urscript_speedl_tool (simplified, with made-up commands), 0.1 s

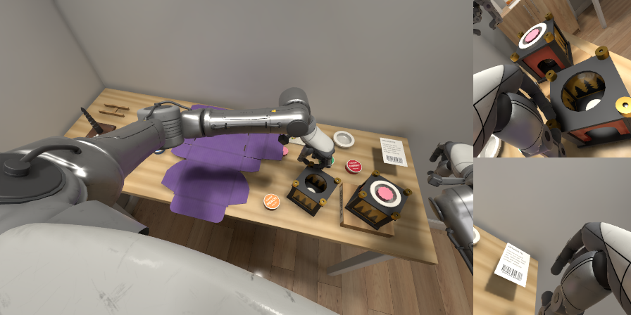R 537 519 316, 17 95 26, 38 -31 87, 14, tips 16 29 122, 18 72 124, 7 47 80, -11 43 71. L 242 608 379, 0 100 1, -92 -1 39, 3, tips 17 -36 122, 20 -65 123, 7 -47 71, -11 -45 63. Base. Head 24 56. Camera 1512, 0 83 56, 100 0 0

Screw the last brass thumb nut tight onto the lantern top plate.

right: speedl(in_tool([0.000, 0.000, 0.000, 0.00, 0.00, 0.00]), a=5)
right: rq_move(221)
right: set_thumb([0.000, 0.000, 0.000])
right: set_index([0.000, 0.000, 0.000])
right: set_middle([0.000, 0.000, 0.000])
right: set_ring([0.000, 0.000, 0.000])
left: speedl(in_tool([0.000, 0.000, 0.000, 0.03, -0.01, 1.81]), a=5)
left: rq_move(255)
left: set_thumb([0.000, 0.000, 0.000])
left: set_index([0.000, 0.000, 0.000])
left: set_middle([0.000, 0.000, 0.000])
left: set_ring([0.000, 0.000, 0.000])
set_base([0.000, 0.000, 0.00])
set_head([0.00, 0.00])
